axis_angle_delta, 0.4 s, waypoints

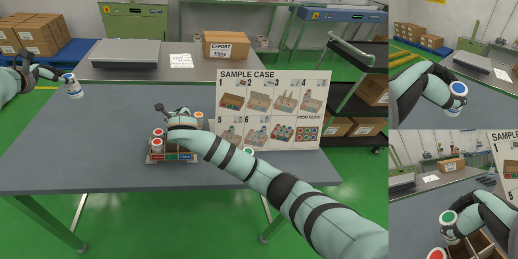R 669 -129 127, 68 40 -61, 51 -86 0, 33, tips 11 16 104, 17 61 105, 3 62 105. L 768 167 262, 39 -74 -54, -88 -47 0, 33, tips 12 -14 105, 17 -59 105, 3 -60 105. Base. Head -18 36. Camera 157 -27 569, 67 -25 -70, -31 -95 5

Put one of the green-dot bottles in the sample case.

right position: -1.8 0.3 -0.2; rotation: 0.63 0.63 0.46 1.2; gripper: 1.8; thumb: 0.3 2.2 -0.5; index: 0.0 -1.4 -0.3; middle: 0.0 -0.7 -0.2
left position: 0.0 0.0 0.0; rotation: 1.00 0.00 0.02 0.1; gripper: 1.8; thumb: 0.1 -2.3 -0.5; index: 0.0 1.3 -0.4; middle: 0.1 0.9 -0.3
base: 0.0 0.0 0.0
